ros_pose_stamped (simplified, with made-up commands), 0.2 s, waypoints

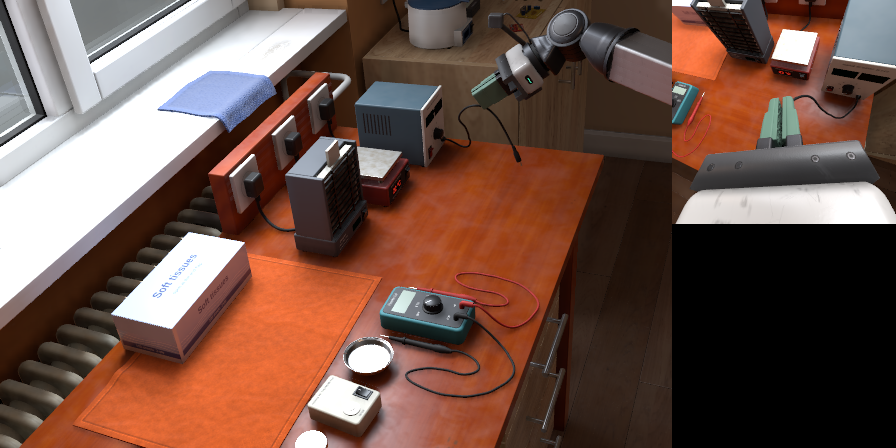R 1054 492 194, 30 79 -53, 93 -36 0, 3. Camera -109 1098 835, 80 -21 -56, -33 -94 -13
pose: {position: {x: 1.0537, y: 0.4916, z: 0.1944}, orientation: {x: -0.721, y: -0.496, z: -0.399, w: 0.275}}
gripper: {position: 0.0026}

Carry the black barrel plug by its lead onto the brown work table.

pose: {position: {x: 1.0520, y: 0.4680, z: 0.1892}, orientation: {x: -0.689, y: -0.539, z: -0.381, w: 0.298}}
gripper: {position: 0.0001}
